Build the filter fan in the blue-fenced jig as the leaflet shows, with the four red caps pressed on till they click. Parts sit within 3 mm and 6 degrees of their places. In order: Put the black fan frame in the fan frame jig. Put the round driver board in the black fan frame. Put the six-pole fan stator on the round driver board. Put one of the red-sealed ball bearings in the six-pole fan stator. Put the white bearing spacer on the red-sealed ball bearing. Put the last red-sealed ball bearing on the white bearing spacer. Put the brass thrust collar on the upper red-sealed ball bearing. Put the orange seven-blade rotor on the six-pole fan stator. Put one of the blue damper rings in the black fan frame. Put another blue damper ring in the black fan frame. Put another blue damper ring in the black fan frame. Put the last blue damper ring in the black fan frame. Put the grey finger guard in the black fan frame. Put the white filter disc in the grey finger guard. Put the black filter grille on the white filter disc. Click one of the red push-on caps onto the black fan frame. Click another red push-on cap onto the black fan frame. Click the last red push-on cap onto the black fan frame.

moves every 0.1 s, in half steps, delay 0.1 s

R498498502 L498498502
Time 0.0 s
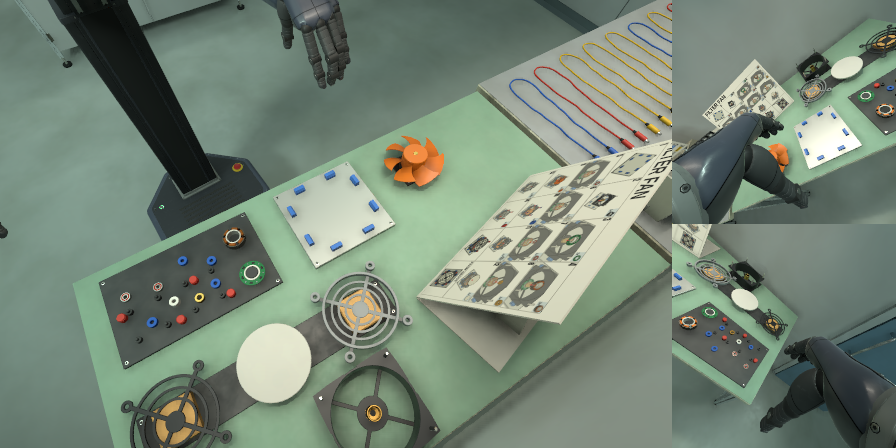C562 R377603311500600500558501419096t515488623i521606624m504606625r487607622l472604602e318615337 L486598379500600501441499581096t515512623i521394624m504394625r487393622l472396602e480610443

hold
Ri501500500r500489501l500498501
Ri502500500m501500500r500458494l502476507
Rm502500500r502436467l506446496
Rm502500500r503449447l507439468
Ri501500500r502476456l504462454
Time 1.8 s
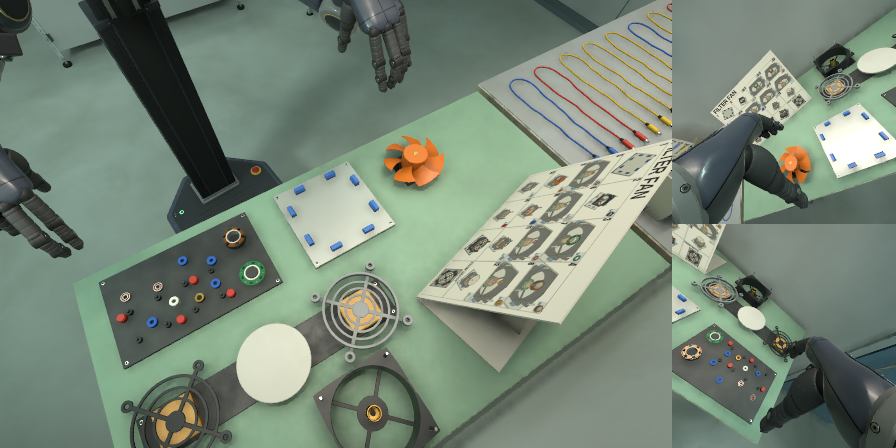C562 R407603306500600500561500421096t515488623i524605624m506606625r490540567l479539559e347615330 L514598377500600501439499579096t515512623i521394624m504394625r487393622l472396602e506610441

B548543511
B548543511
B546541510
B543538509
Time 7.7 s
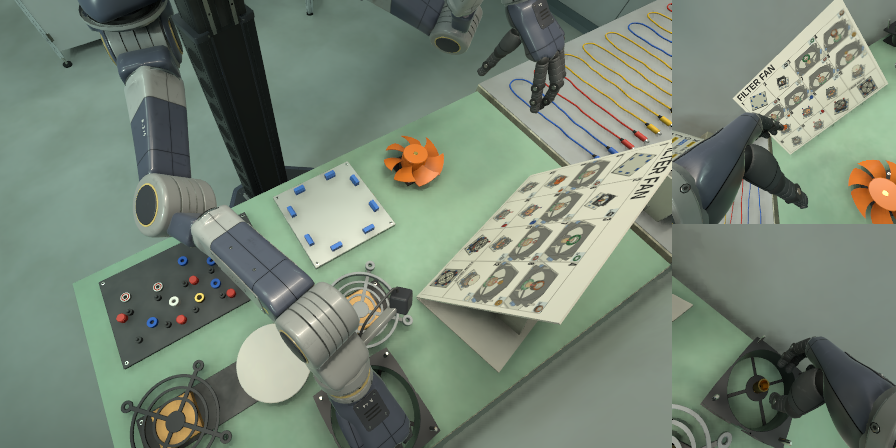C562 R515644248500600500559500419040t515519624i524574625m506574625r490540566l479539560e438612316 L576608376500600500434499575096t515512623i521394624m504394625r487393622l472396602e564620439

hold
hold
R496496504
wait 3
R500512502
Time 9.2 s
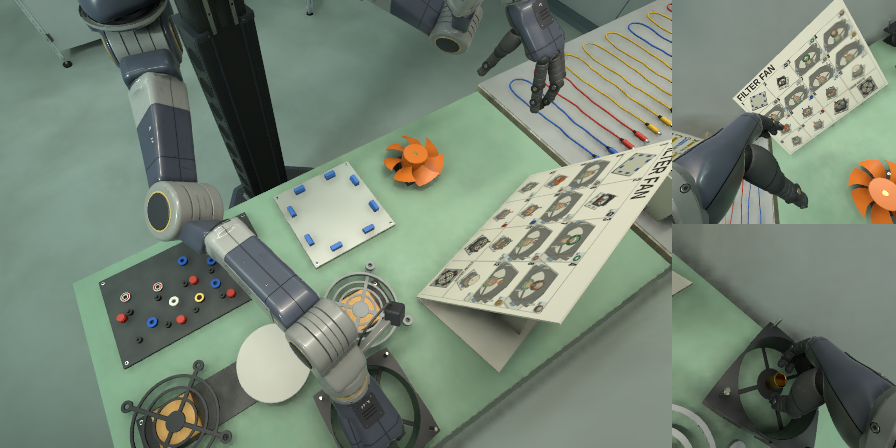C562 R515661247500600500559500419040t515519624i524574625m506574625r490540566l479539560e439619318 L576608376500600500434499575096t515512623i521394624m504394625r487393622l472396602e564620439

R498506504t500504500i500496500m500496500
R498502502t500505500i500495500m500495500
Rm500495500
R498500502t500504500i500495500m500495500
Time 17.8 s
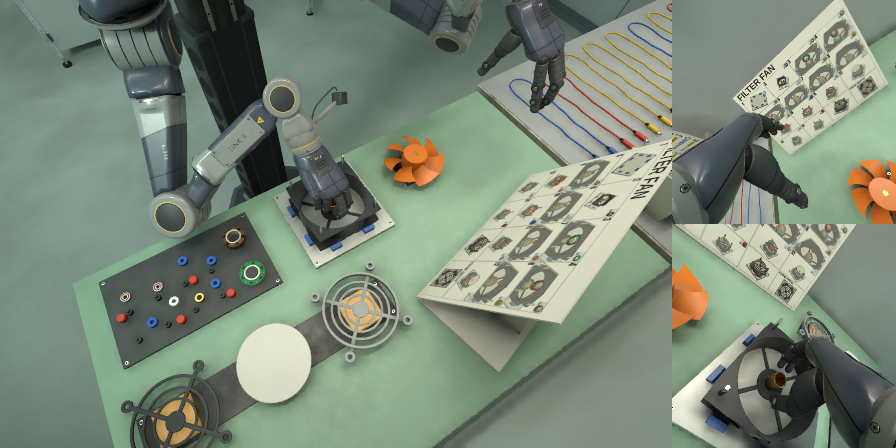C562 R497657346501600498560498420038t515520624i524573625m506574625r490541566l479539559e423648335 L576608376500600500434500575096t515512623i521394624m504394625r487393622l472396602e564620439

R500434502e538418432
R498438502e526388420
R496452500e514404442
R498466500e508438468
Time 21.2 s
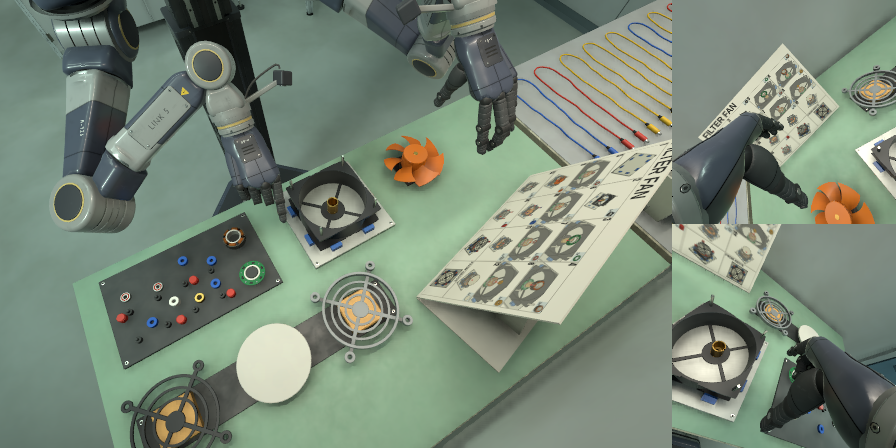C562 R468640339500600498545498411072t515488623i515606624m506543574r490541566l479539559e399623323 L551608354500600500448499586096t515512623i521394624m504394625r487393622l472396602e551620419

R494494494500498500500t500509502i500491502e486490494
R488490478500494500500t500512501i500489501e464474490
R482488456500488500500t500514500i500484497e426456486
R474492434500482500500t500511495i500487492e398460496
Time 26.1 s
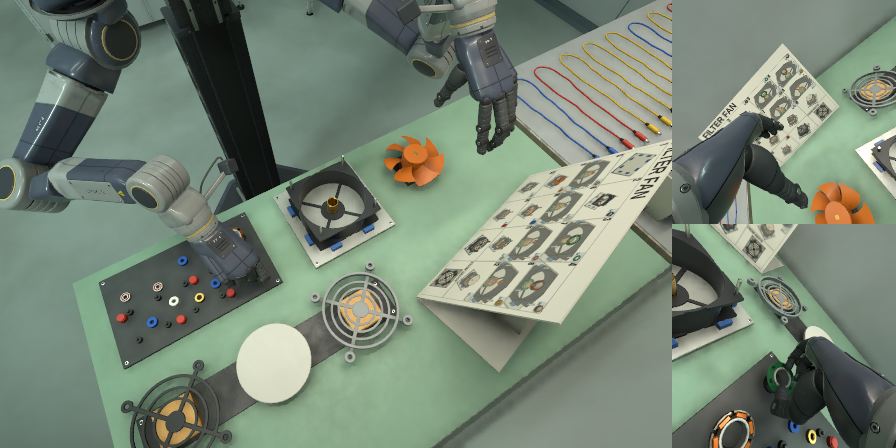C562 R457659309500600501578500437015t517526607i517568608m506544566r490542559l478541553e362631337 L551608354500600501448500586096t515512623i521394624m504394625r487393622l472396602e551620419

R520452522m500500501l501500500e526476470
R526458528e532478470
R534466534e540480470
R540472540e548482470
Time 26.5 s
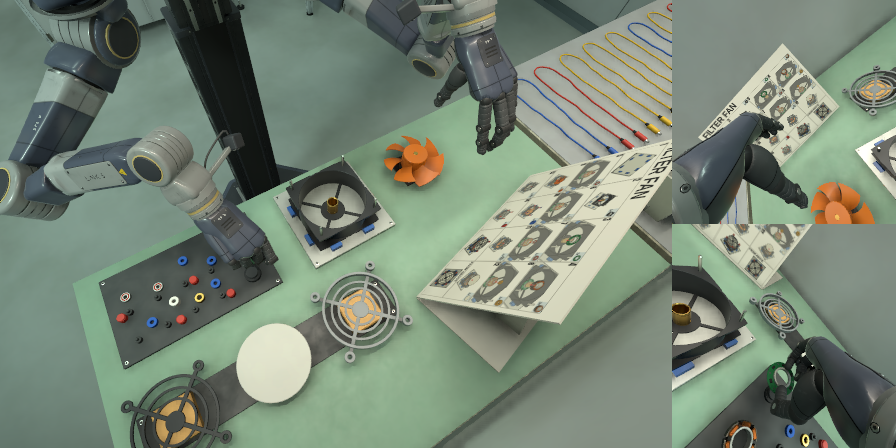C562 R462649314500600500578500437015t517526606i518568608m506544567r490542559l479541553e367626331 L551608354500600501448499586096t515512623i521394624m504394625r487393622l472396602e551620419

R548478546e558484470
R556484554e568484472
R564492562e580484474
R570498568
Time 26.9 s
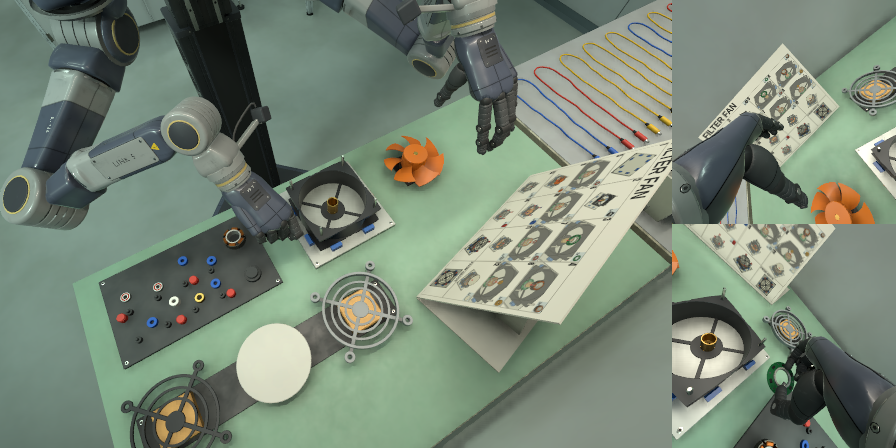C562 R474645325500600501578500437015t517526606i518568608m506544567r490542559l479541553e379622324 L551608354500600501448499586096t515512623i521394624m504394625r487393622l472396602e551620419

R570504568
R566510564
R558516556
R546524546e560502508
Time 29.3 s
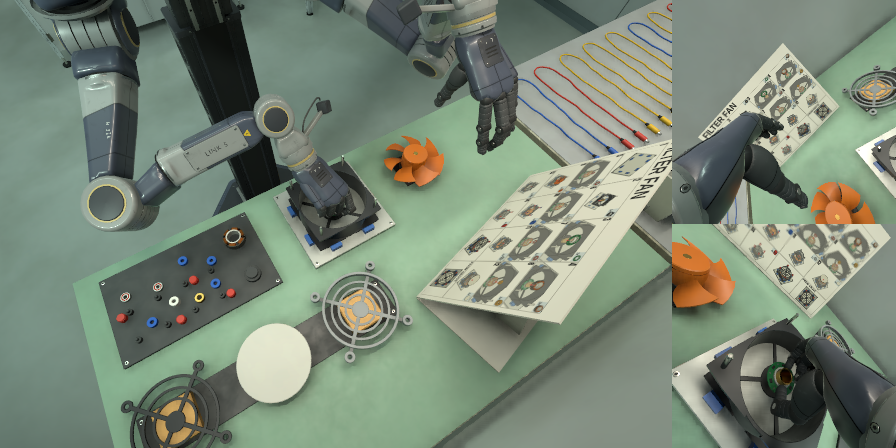C562 R496664346500600500578500437015t517526606i518568608m506544567r490542559l479541553e407628326 L552608355500600500448499586096t515512623i521394624m504394625r487393622l472396602e551620419

Rt500499500i500501500
R498500500t500498500i500503500
Rt500496500i500504500
Rt499496500i499504500m500499503r500499503l500499502
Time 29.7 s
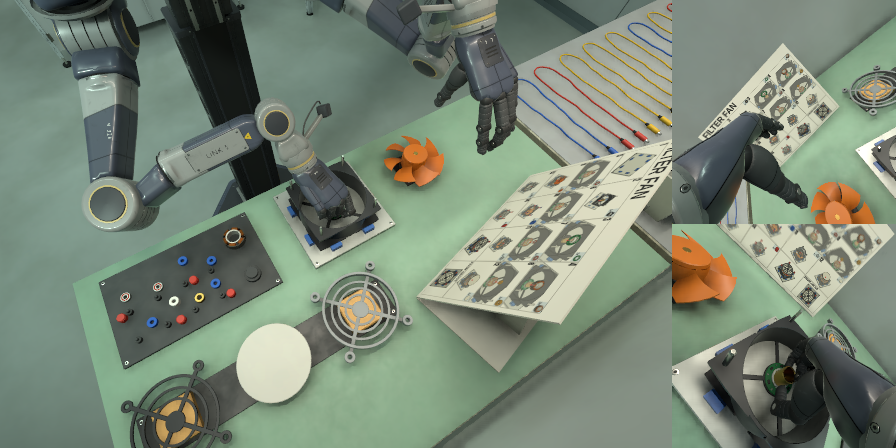C562 R496665346500600500578500437016t517526607i518569608m506544567r490542559l479541553e407629326 L552608355500600500448499586096t515512623i521394624m504394625r487393622l472396602e551620419

Rm500499505r500498503
Rt500498500m500500505r500498504
Rm500499504r500499503l500500502
Rm500500504
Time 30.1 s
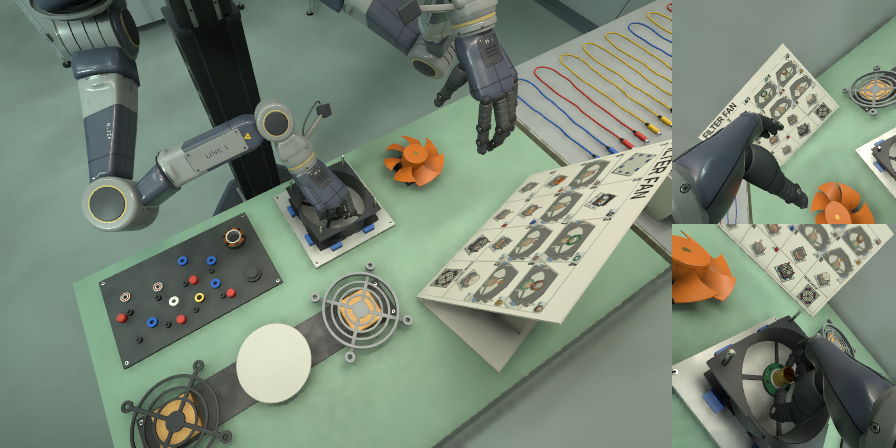C562 R496665346500600500578500437021t516522607i517573608m506543570r490540562l478540555e406629326 L551608355500600500448500586096t515512623i521394624m504394625r487393622l472396602e551620419

Rr500500502l500500502
Rm500501504
hold
R498500502l501500501
R500488502m500502504
R500472502e508482492
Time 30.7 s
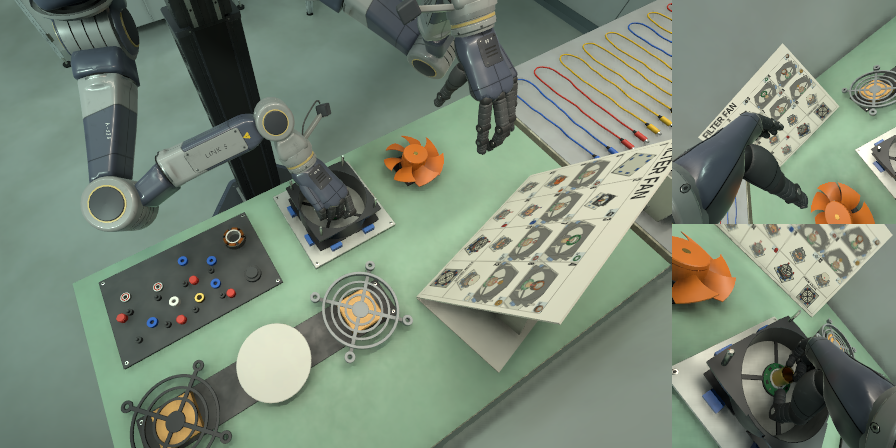C562 R496664346500600500578500437022t517521607i517573608m506543573r490540565l478540558e406628326 L551608355500600500448500586096t515512623i521394624m504394625r487393622l472396602e551620419

R498446502m500501500l500499501e514470488
R496424502m500499499e520464486
R498418502r500500501e522460486
R498424502m500499499l500500501e522458488
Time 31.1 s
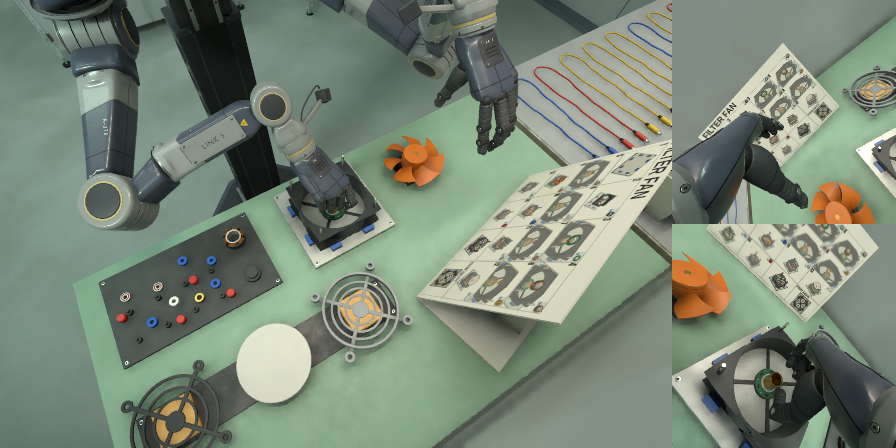C562 R496654346500600500578500437022t517521607i517573608m506544575r490540565l479539559e409623324 L552608355500600501448499586096t515512623i521394624m504394625r487393622l472396602e551620419

R498442500
R498462500
R498480500
hold
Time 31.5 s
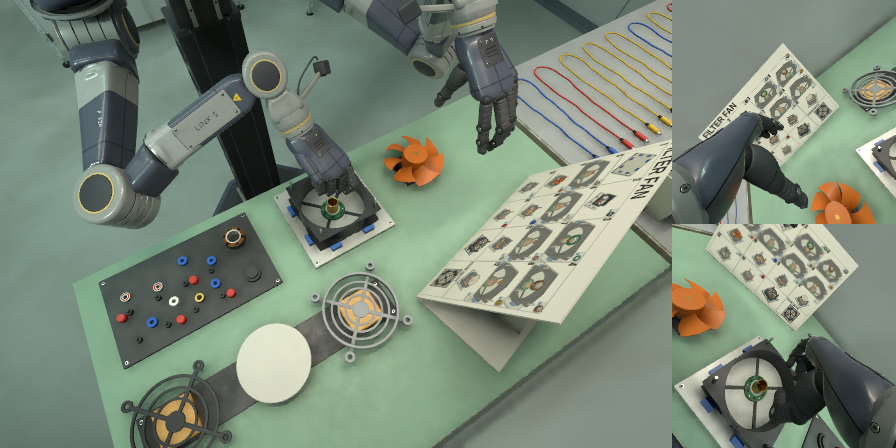C562 R496641346500600500578500437022t517521607i517573608m506544574r490540566l479539560e413616322 L552608355500600500448499586096t515512623i521394624m504394625r487393622l472396602e551620419

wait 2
Rt500500501i500501502m500500501
Rt501495508i500508510m499501511
Rt501484516i501520516m499510532
Rt499474515i505528513m499538546
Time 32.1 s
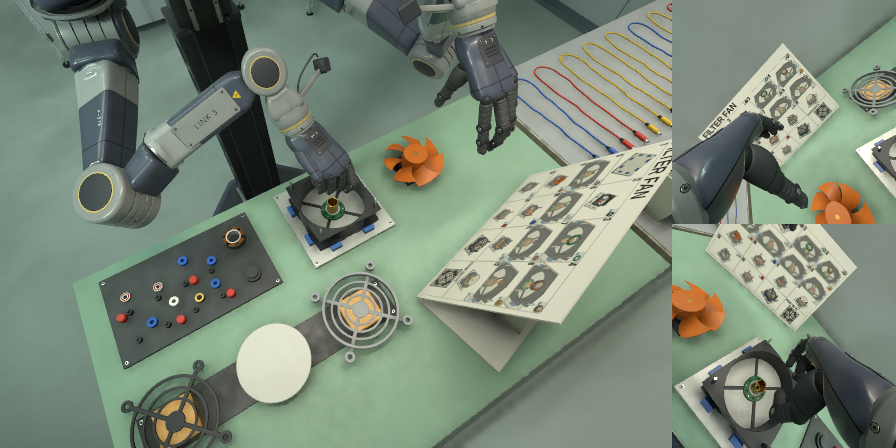C562 R496640346500600500578500437024t517520609i516575612m506543577r490540566l479539560e413616322 L552608355500600500448499586096t515512623i521394624m504394625r487393622l472396602e551620419

Rt498473508m501559538
Rt498482501i503511500m501552518
Rt499492499i503504499m501526502
Rt499497499m500510499
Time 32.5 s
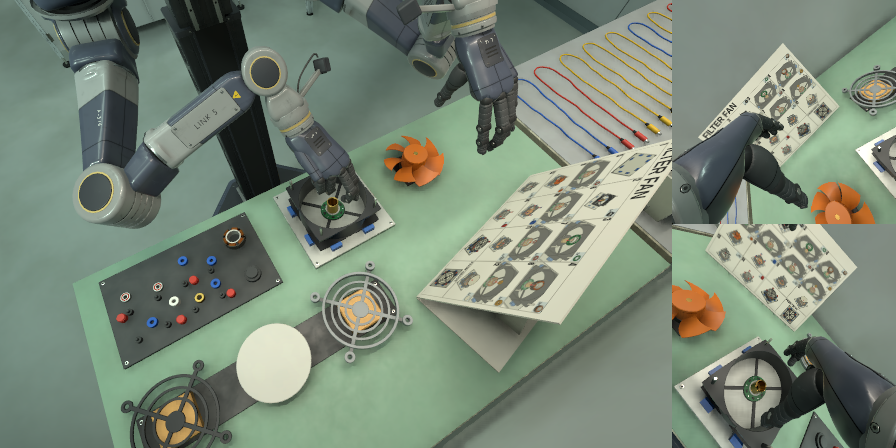C562 R496640346500600500578500437094t516491624i521603625m506596626r490540566l479539560e413616322 L552608355500600500448499586096t515512623i521394624m504394625r487393622l472396602e551620419

hold
hold
Rm500501500
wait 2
R484494496500496500500t500508501i500494501m500496500
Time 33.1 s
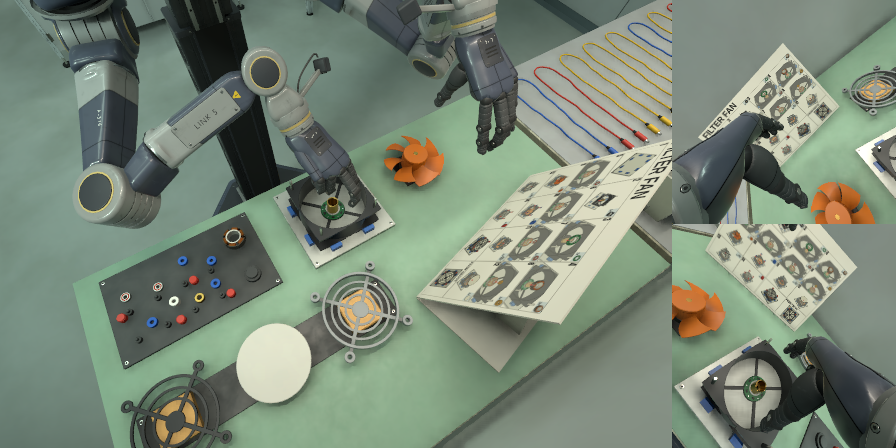C562 R496640346500600500578500437096t515488623i523606624m506606625r490540566l479539560e413616322 L552608355500600500448499586096t515512623i521394624m504394625r487393622l472396602e551620419

R468490490500492500500t500517501i500483501m500488500
R444490482500484500500t500516501m500487500
R424492474500476500500t500514500i500486500m500487500
R412494470500472498500t500507500m500488500e382520506
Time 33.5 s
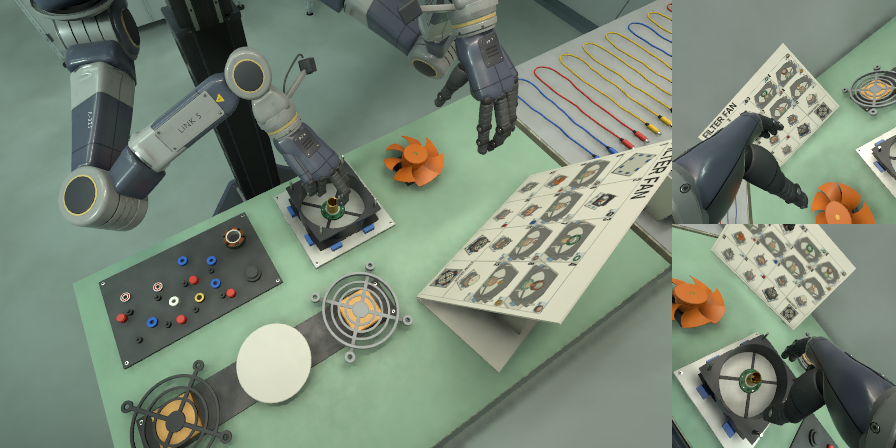C562 R490639343500600500582500443077t515502624i523591625m506596625r490540566l479539560e405617321 L552608355500600500448499586096t515512623i521394624m504394625r487393622l472396602e551620419

R408498468500468500500t500507500i500493500m500489500e374520518
R412500470500466500500t500506500i500497500m500499500e386524532
R420502472500468500500t500510500i500495500m501500500r500501498l500500498e398526540
R428506474500472500500t500501500i500499500m500499500r500501500l501500500e414524542
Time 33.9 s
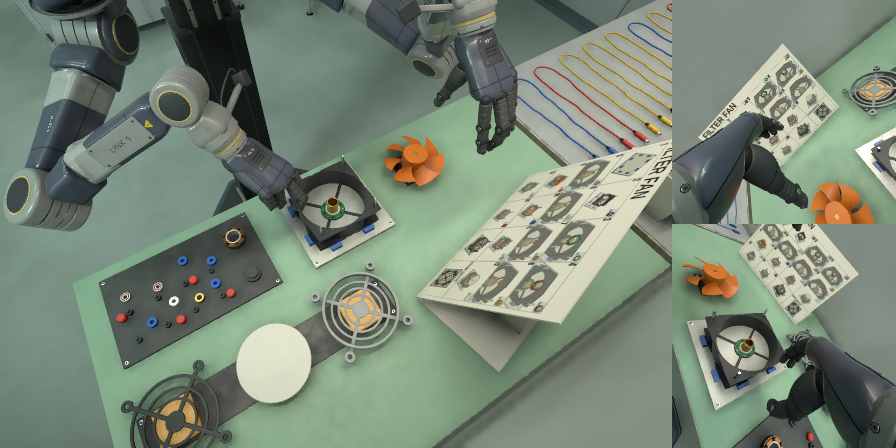C562 R470638336500600500593500464057t515511624i523583625m506584625r490540566l479539560e379622325 L551608354500600500448500586096t515512623i521394624m504394625r487393622l472396602e551620419

R434510478500474500500t500503500i500497500m500494500r500500499l500500499
R442514480500476500500t500497500i501500500m500499500r500500501l500500501
R450518482500480502500t500498500m500498500
R456524486498482502500i500501500
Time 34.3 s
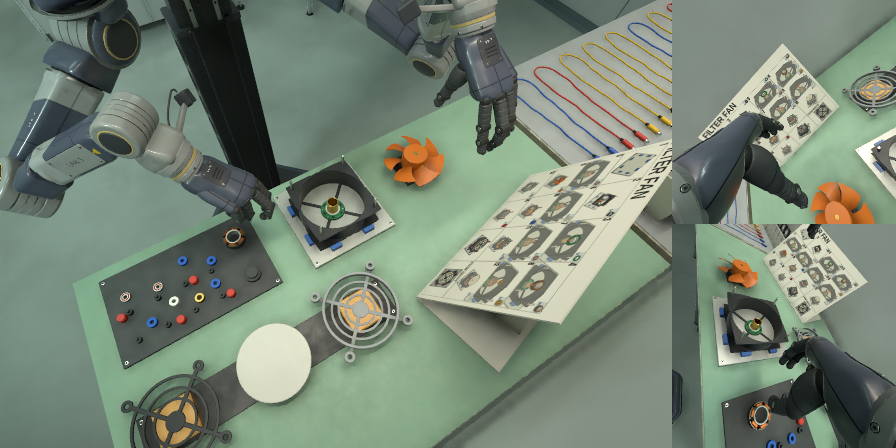C562 R456640331501600500599499483051t515515624i523580625m506582625r490540565l479539559e362628335 L551608354500600500448499586096t515512623i521394624m504394625r487393622l472396602e551620419

R464530488498484502500
R472534492500486500500
R480536494500488500500
R488534496500490502500
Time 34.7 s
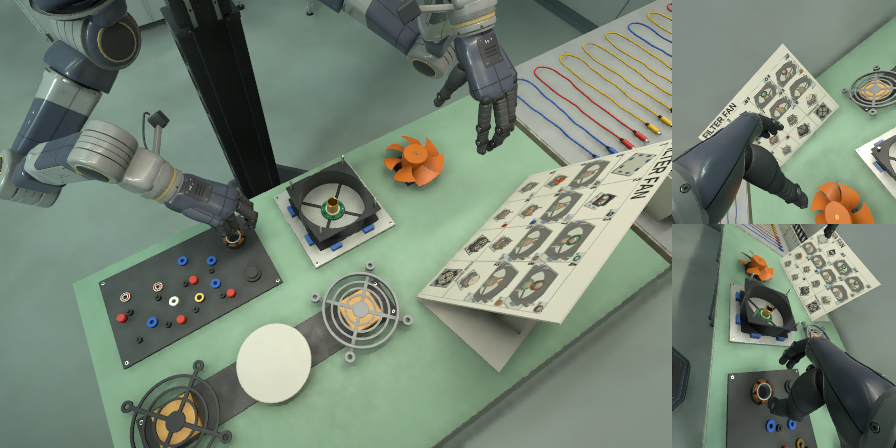C562 R447647328501600500600499496053t515513624i523581625m506581625r490541566l478539560e356633343 L551608354500600501448499586096t515512623i521394624m504394625r487393622l472396602e551620419

R494528500500492502500e496508512
R498516502e496502506
hold
hold
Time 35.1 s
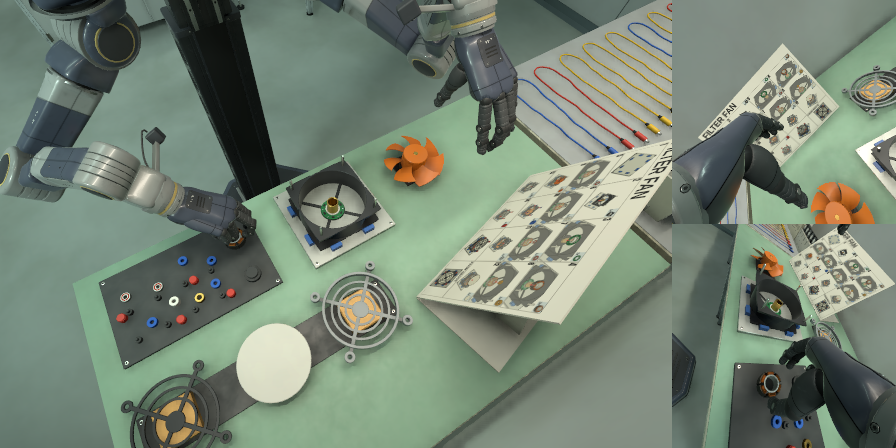C562 R446653327500600500600500502053t515513624i523581625m506581625r490541566l478539560e354635347 L551608354500600501448499586096t515512623i521394624m504394625r487393622l472396602e551620419

hold
hold
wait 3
R500518500
R500536500500498500500
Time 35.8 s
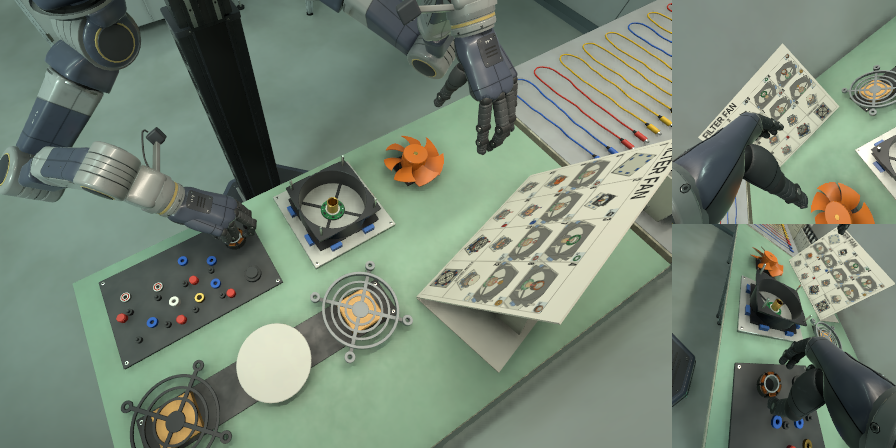C562 R446653327500600500600500502053t515513624i523581625m506581625r490541566l478539560e354635347 L551608354500600501448499586096t515512623i521394624m504394625r487393622l472396602e551620419

R498542500
R498536502
R498522502
R500510502t500505500i500496500m500496500
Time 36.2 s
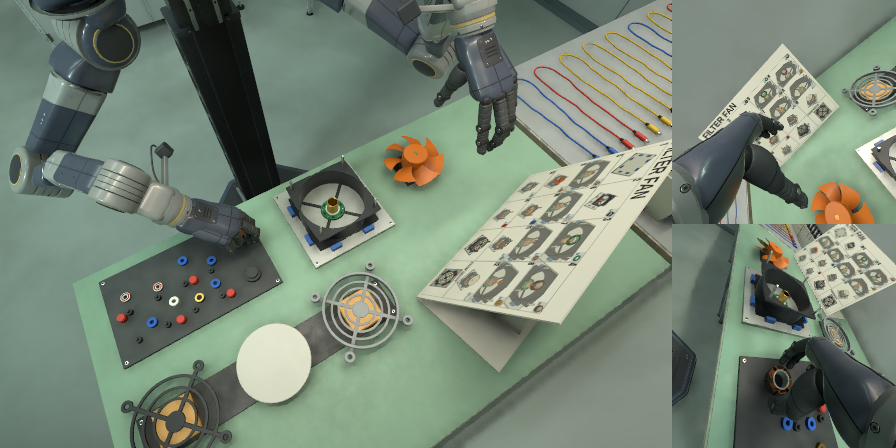C562 R446661327500600500600500502053t515513624i523581625m506581625r490541566l478539560e355640351 L551608354500600501448499586096t515512623i521394624m504394625r487393622l472396602e551620419

Rt500511500i500488500m500488500
R500502502t500502500i500499500m500499500
Rt501508499i500497500m500497499r500500499l501500499
Rt501515497i499495499m500496498r500500497l501500497
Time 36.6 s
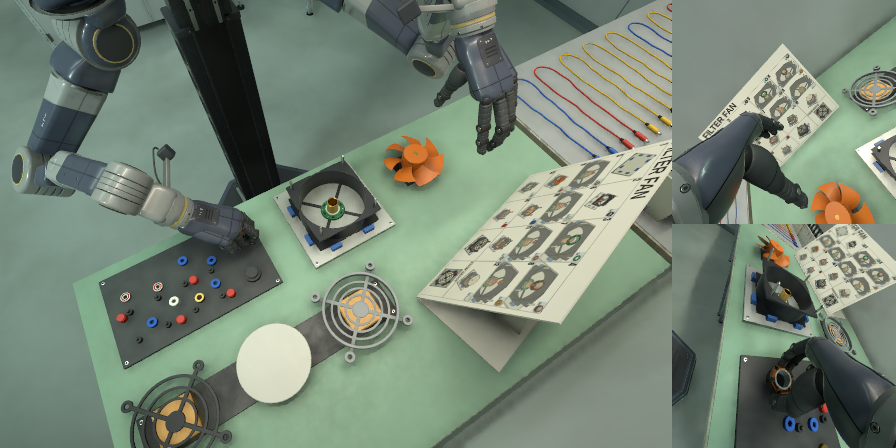C562 R446663327500600500600500502043t515517624i524576625m506576625r490541566l478539560e355641352 L551608354500600501448499586096t515512623i521394624m504394625r487393622l472396602e551620419

Rt502520496i499491499m500492498
Rr500500497l501500497
R500498502t501519496i499489498m500491498r500500497l501500497
hold
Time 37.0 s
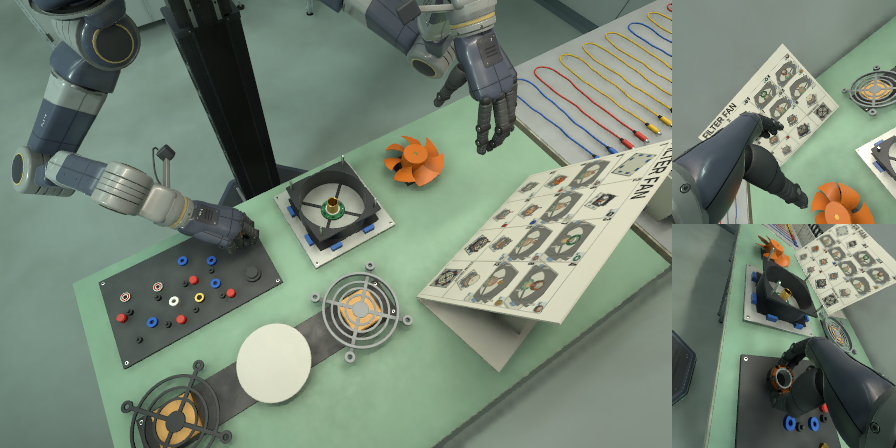C562 R446663327500600500600500502039t515521624i523575625m506575625r490540562l479539556e355641352 L551608354500600501448499586096t515512623i521394624m504394625r487393622l472396602e551620419

Rr500500497l500500498
Rr500500497l500500498
hold
R500492502
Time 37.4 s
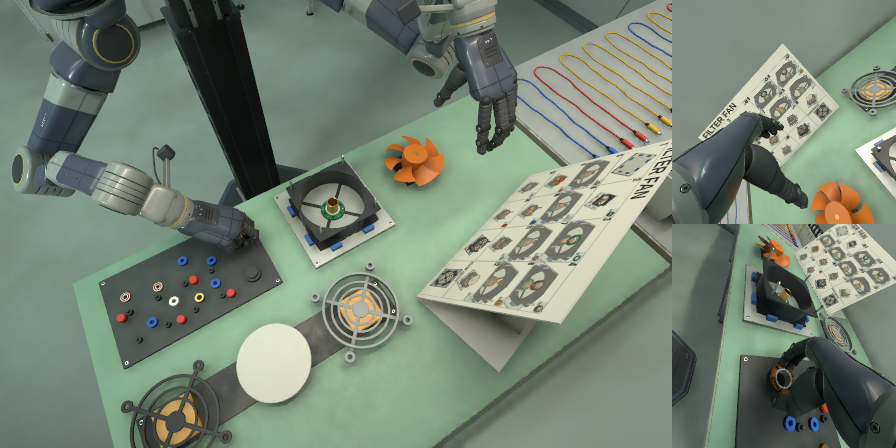C562 R446663327500600500600500502039t515521624i524574625m506574625r491540559l479539553e355641352 L551608354500600501448499586096t515512623i521394624m504394625r487393622l472396602e551620419

R500484502r499501498l500501499
R502470502
R504458504
R512456508r500501499l500501499
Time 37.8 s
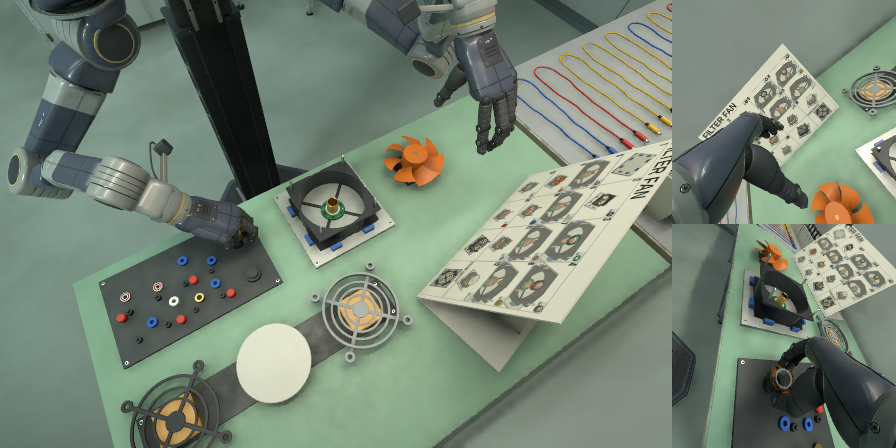C562 R446658327500600500600500502039t515521624i524574625m506574625r490541557l479540552e355639350 L551608354500600501448499586096t515512623i521394624m504394625r487393622l472396602e551620419

R522458510e514474460
R534464514e524474456
R544470518t502519496r500502499l500501499e532478456
R554476522e542482456
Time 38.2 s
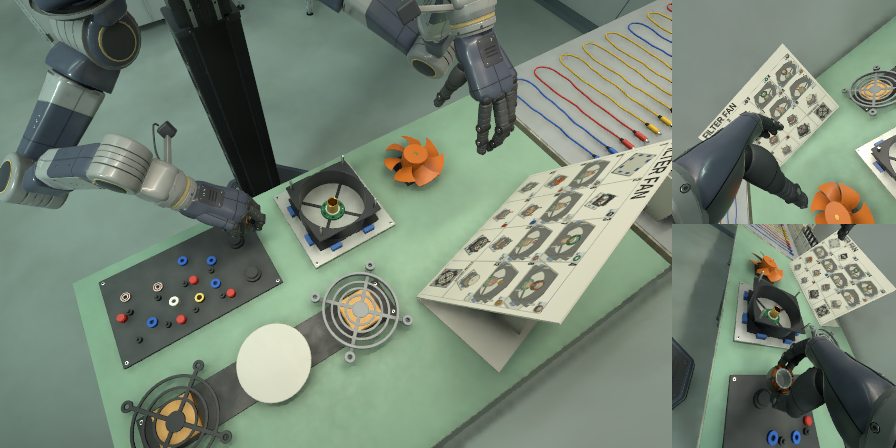C562 R452650329500600500600500502039t515521624i524574625m506574625r490542556l478541551e358634342 L551608354500600501448500586096t515512623i521394624m504394625r487393622l472396602e551620419

R560482526e550482456
R570488530e560482456
R578492532
R586496534
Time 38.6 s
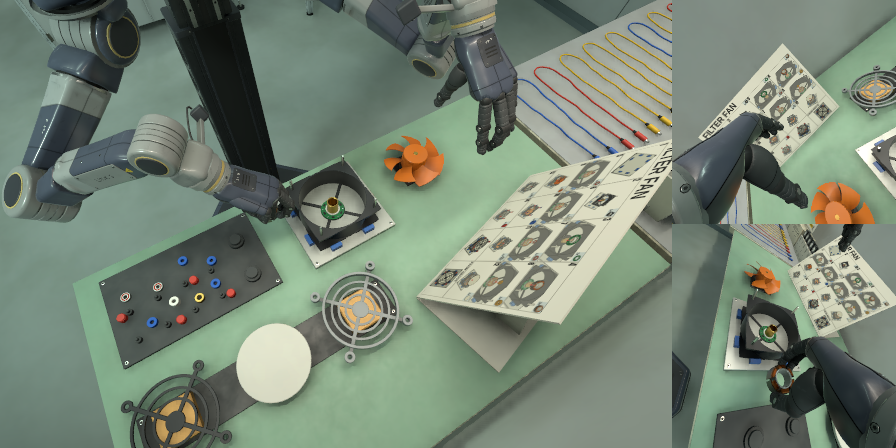C562 R467647335500600500600500502039t515521624i524574625m506574625r490543556l478542550e370629332 L551608354500600501448500585096t515512623i521394624m504394625r487393622l472396602e551620419

R592500538
R592504538
R584508534e580488484
R566512528e562492492
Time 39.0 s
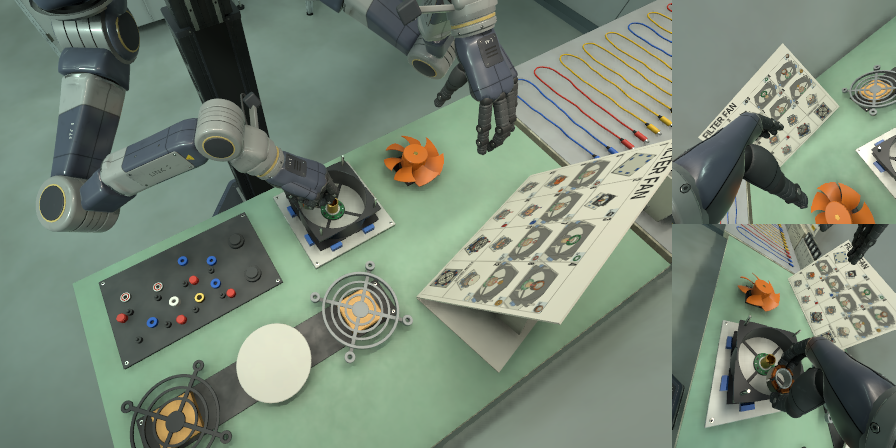C562 R485647342499600500600501502039t515521624i524574625m506574625r490543556l478542550e390627325 L551608354500600501448499585096t515512623i521394624m504394625r487393622l472396602e551620419

R546516520e542500500
R524520512
R508522504
R500514502
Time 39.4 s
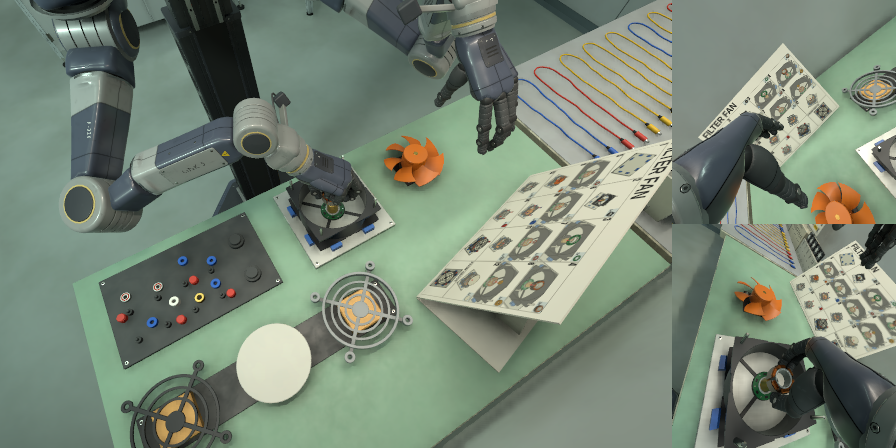C562 R497652347499600500600501502039t515521624i524574625m506574625r490543556l478542550e400626324 L552608355500600500448499586096t515512623i521394624m504394625r487393622l472396602e551620419

hold
R498498502500500498500
hold
hold
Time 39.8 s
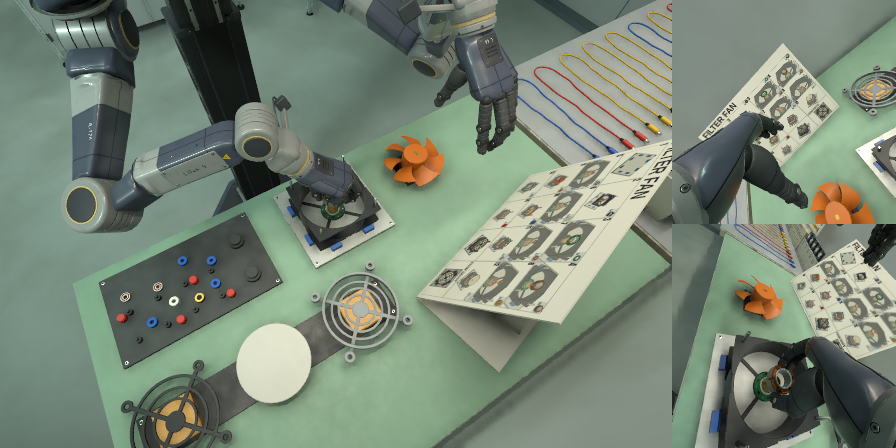C562 R497653347500600500600500502039t515521624i524574625m506574625r490543556l478542550e400627325 L551608355500600500448499586096t515512623i521394624m504394625r487393622l472396602e551620419

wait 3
R496504500
R496510498
R496512500
R498514500
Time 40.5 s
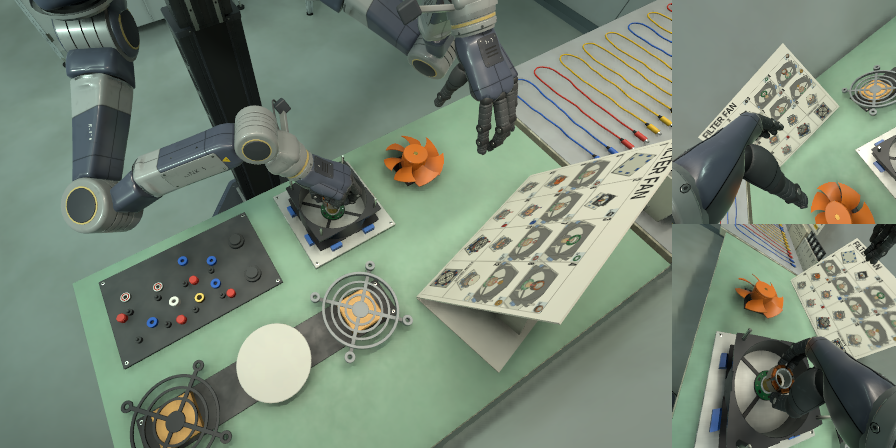C562 R497655346500600500600500502039t515521624i524574625m506574625r490543556l478542550e399628325 L551608355500600500448499586096t515512623i521394624m504394625r487393622l472396602e551620419

R498520500
R498526502
R498526502
R498522502t502515497i499493499m500494499
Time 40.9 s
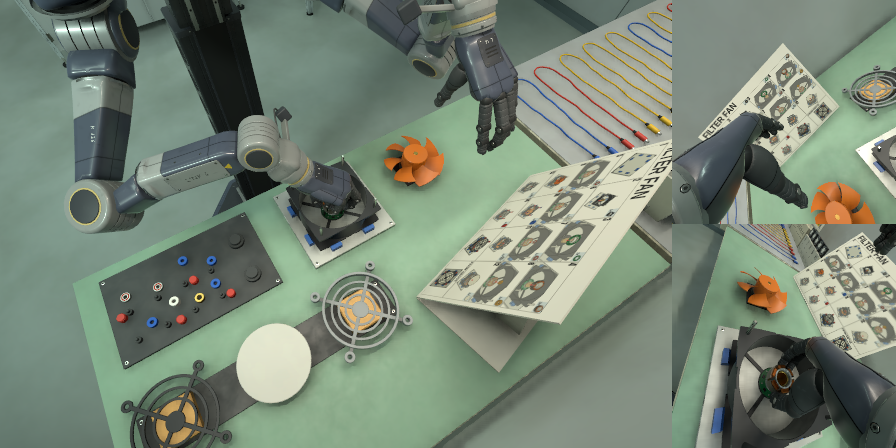C562 R497660346500600500600500502039t515521624i524574625m506574625r490543556l478542550e398631327 L551608355500600500448499586096t515512623i521394624m504394625r487393622l472396602e551620419

R498512502t501505500i500497500m500498500
Rt500499500i500501500m500501500
Rt500498500i500502500m500502500
Rt500497500i500503500m500503500
R498500500t500496500i500504500m500504500
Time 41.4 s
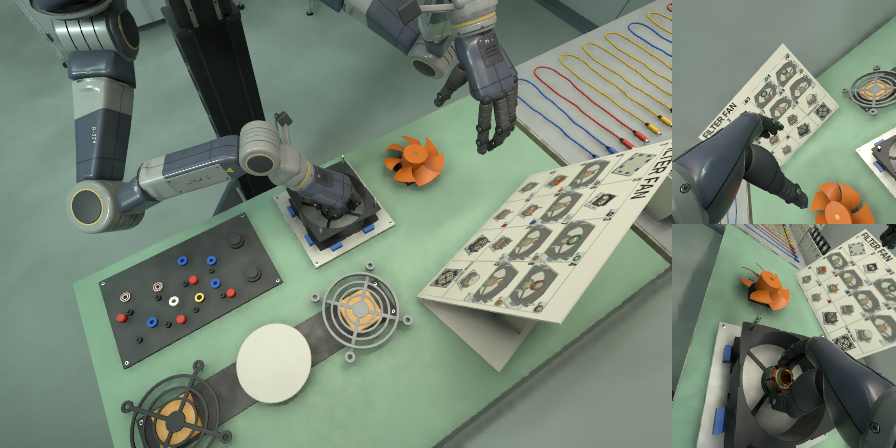C562 R497662346500600500600500502043t515518624i524577625m506576625r490543556l478542550e397632328 L551608355500600500448500586096t515512623i521394624m504394625r487393622l472396602e551620419

Rt500495500i500504500m500504500r500498504l500498503
Rl500499503
Rr500498507l501498506
Rr500500504l501499503
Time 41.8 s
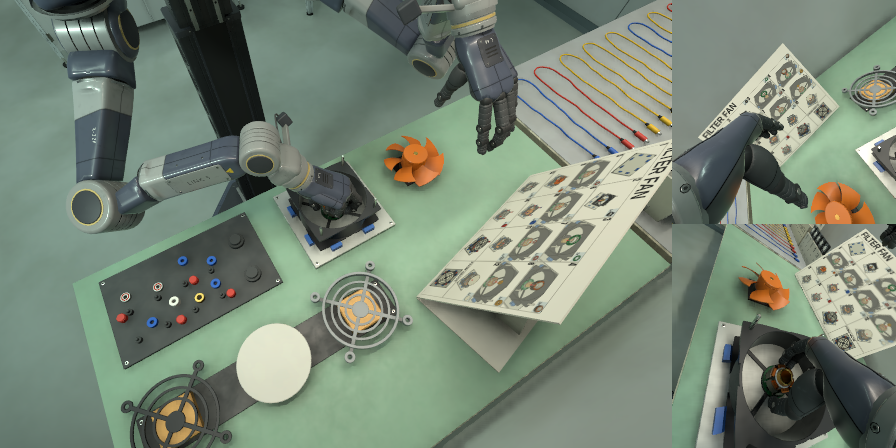C562 R497662346500600500600500502052t515514624i524581625m506580625r490541559l478540553e397633328 L551608355500600500448499586096t515512623i521394624m504394625r487393622l472396602e551620419

Rr500500502l500500502
Rr500500502l500500502
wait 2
R498486502r500500502l500500502
R498470502e508480488
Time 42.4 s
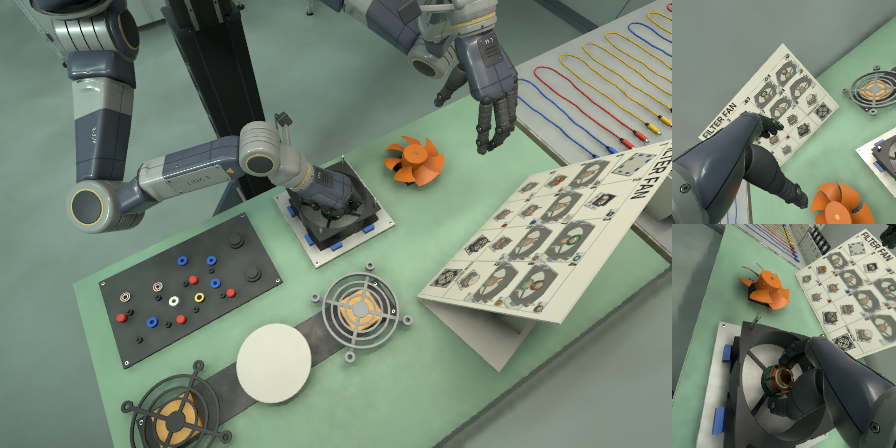C562 R497662346500600500600500502053t515513624i524581625m506581625r490541564l478539558e397633328 L551608355500600500448499586096t515512623i521394624m504394625r487393622l472396602e551620419

R498450502e512468482
R498434502r500499501l501500501
R498428502
R498434502
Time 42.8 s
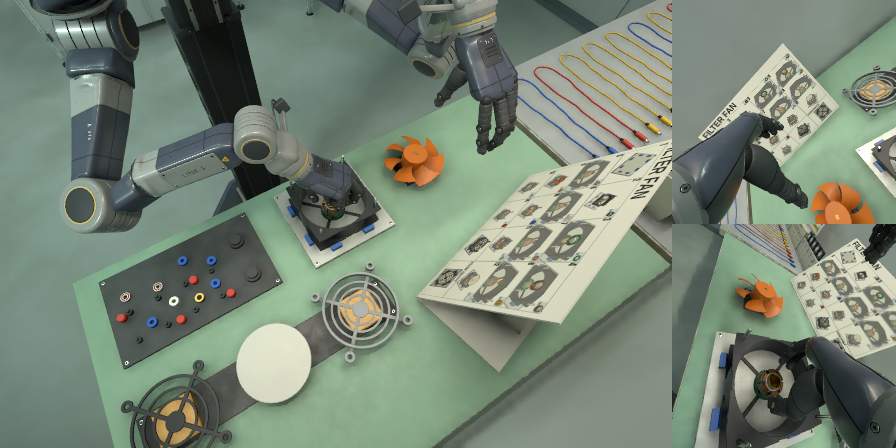C562 R497652346501600500600499502053t515513624i524581625m506581625r490541566l478539559e399627325 L551608354500600500448499586096t515512623i521394624m504394625r487393622l472396602e551620419

R500450502
R498466502
R498482500
hold
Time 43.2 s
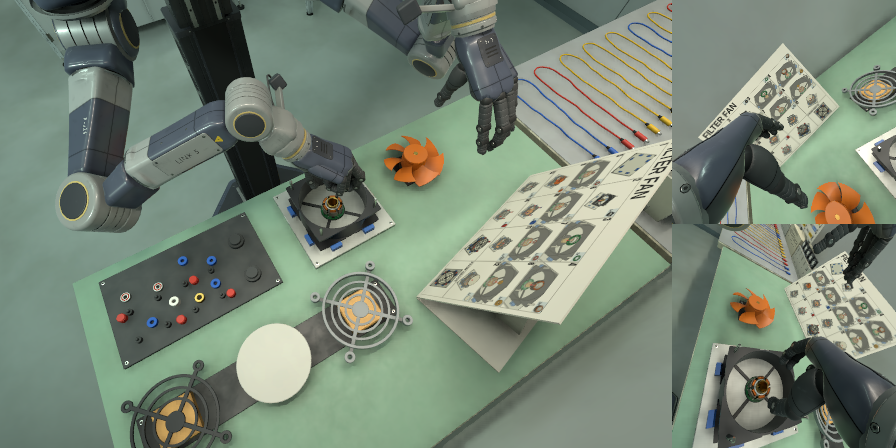C562 R497641346500600500600500502053t515513624i524581625m506581625r490540566l479539560e403621322 L552608355500600500448499586096t515512623i521394624m504394625r487393622l472396602e551620419

hold
hold
Rt500497501i499504501m500496499
Rt500489501i497512501m499482489
Rt500481500i495519500m499469471
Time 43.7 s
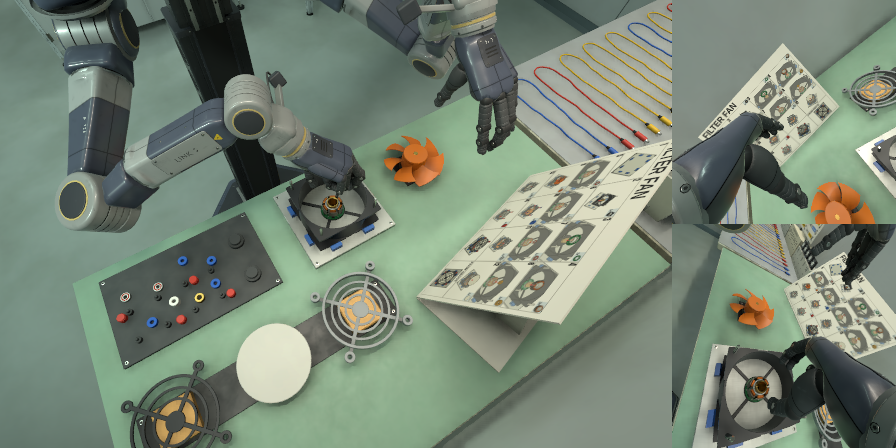C562 R497640346500600500600500502054t515511625i523583626m506578624r490540566l479539560e403620322 L551608355500600500448499586096t515512623i521394624m504394625r487393622l472396602e551620419

Rt500479498i494518498m500469458
Ri494513497m501484464
Rm501494479
Rm500499492
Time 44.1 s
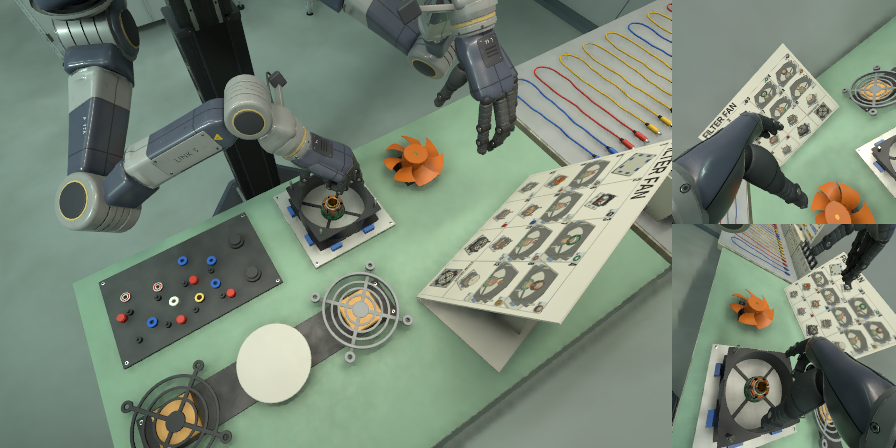C562 R497640346500600500600500502070t515489623i516604624m506545580r490540566l479539560e403621322 L551608355500600500448499586096t515512623i521394624m504394625r487393622l472396602e551620419

Rm500499496
hold
hold
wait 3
R484494494500502500500t501509501i500490502
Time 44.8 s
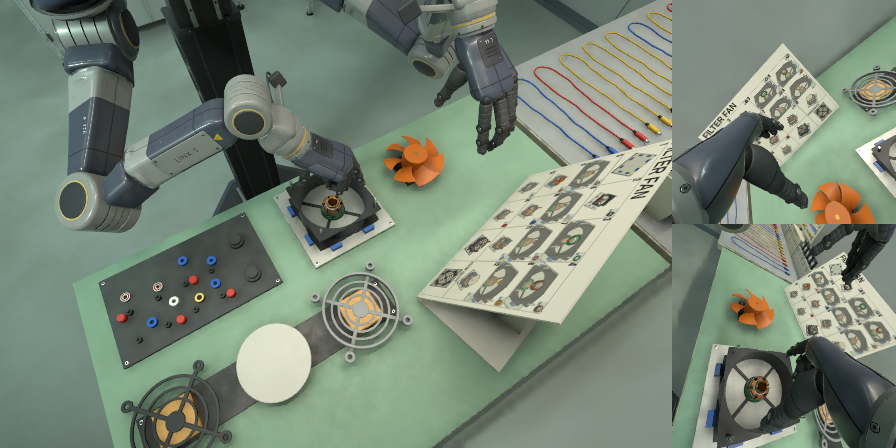C562 R497640346500600500600500502071t515488623i515606624m506544574r490540566l479539560e403621322 L551608355500600500448499586096t515512623i521394624m504394625r487393622l472396602e551620419

R466490484t501515501i500483499e468496496
R444492474500502500500t500514499i500484497
R424494464500504500500t500511494i500487490
R412494456500504500500t500511487i501488484
